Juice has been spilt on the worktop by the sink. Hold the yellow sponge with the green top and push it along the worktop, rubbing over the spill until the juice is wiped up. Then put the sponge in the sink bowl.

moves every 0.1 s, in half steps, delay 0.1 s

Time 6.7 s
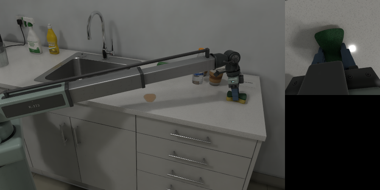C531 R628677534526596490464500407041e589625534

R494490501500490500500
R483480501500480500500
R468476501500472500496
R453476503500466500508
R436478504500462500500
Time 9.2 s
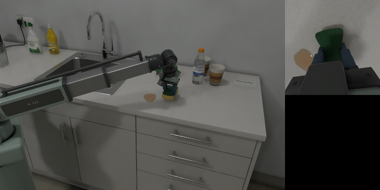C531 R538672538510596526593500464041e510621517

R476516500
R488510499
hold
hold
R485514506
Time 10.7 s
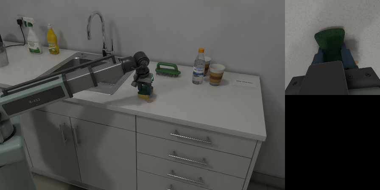C531 R504678547510596526595499468042e478627524

R474502457
R509502452
R541502460
R561502471
R567502475
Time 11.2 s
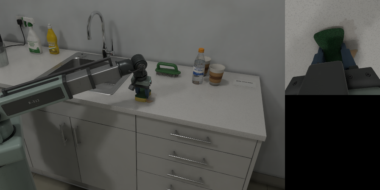C531 R505678538509596527595500468041e475628516

R571502477
R570502480
R567502488
R559504500
R520504515
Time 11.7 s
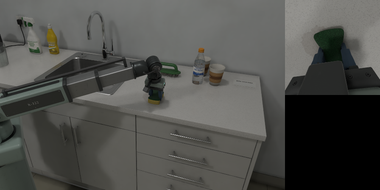C531 R520678533509596527595500468041e492627512

R476502530
R448502532
R437502526
R433502521
R431502522
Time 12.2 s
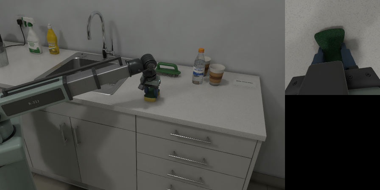C531 R513678540510596526595499468042e486627517

R434502523
R434502523
R439502520
R450502516
R469502509
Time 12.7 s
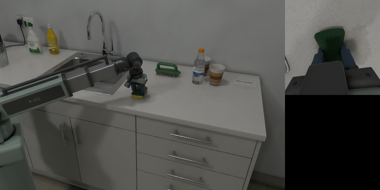C531 R496678546510596526595499468042e469628522

hold
hold
hold
R491486510
R482468523
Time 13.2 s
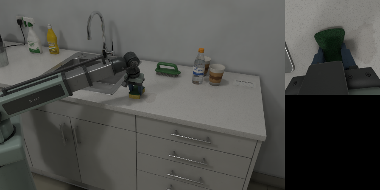C531 R494677547509596526595500468041e466628522

R471454539
R459448555
R448460569
R441480579
R434492584
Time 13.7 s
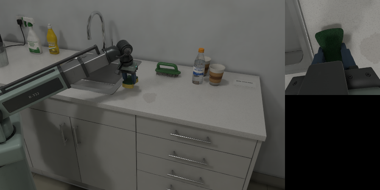C531 R483667561509596526595500468041e458619533

R432498585
R435500586
R437500585
R436500583
R433500586
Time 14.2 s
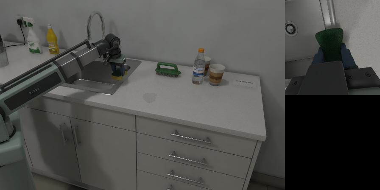C531 R466666584509596526595500468041e443618552

R435500586
R436502583
R437512580
R439528580
R451552563
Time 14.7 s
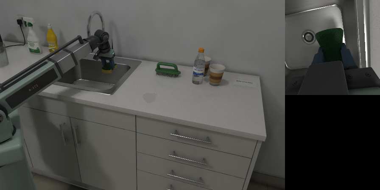C531 R448668607509596526595499468041e428619573

R464576547
R479592527
R489602514
R497604503
R500606500
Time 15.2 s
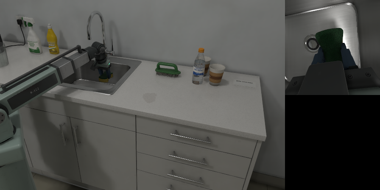C531 R441692617509596526595500468041e421637582

R501600497
R501590497
R500576500
R500552500
R500532500
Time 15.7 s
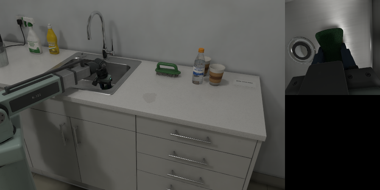C531 R441716617509596526595500468041e420659582

R500518500
R500508500
hold
hold
R500502500498500501540
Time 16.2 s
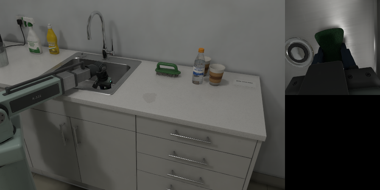C531 R441719617509596526595500468041e420663582

R500502500498500501540
R500500500500500500540
R500500500500500500540
R500500500500500500540
hold
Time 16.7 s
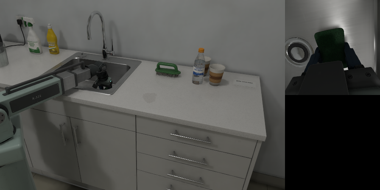C531 R441720617509596526595500468061e420663582

R500500500
hold
hold
hold
R500490500
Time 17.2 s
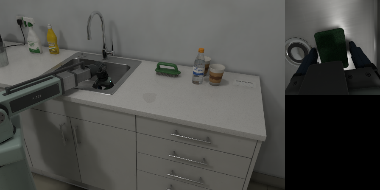C531 R441720617509596526595500468083e421663582

R500470500
R500444500
R500422500
R500408500
R500400500
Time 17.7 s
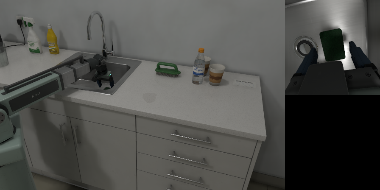C531 R441705617509596526595500468083e420653582

R500398500
R500394500
R500398500
R500404500
R500422500
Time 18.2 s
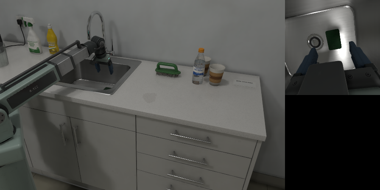C531 R441677616509596526595500468083e421629582

R500440500
R501464502
R501486502
R500498500
hold
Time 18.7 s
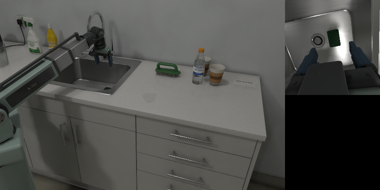C531 R441666617509596526595500468083e421617583

hold
hold
hold
hold
hold
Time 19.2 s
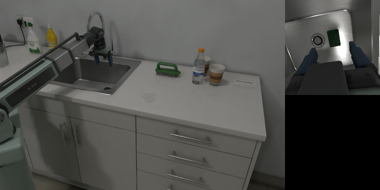C531 R441666617509596526595500468083e421617583

hold
hold
hold
hold
hold
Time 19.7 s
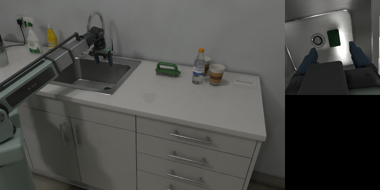C531 R441666617509596526595500468083e421617583

hold
hold
hold
hold
hold
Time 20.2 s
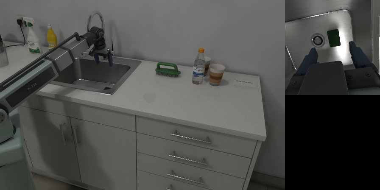C531 R441666617509596526595500468083e421617583

done
